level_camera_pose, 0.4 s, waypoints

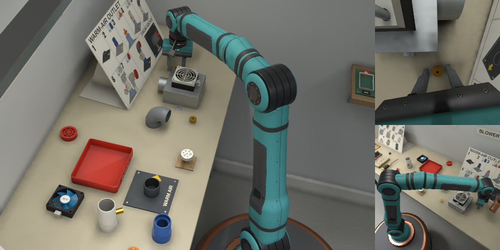R 58 1310 1592, 0 100 0, -100 0 3, 42. Camera 1326, 6 71 70, 100 -8 0
R515827648500600500400500503042

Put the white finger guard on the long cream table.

R515818648500600500400500492042
